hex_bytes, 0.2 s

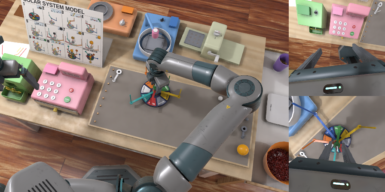R 48 1084 482, 0 100 0, 45 0 -89, 40. L -495 873 390, 0 100 0, 100 0 4, 128. Base. Camera 1177, -1 93 37, 100 1 0

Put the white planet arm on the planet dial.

8077F46687FD7FE7C7B03801804800800800800000800800800
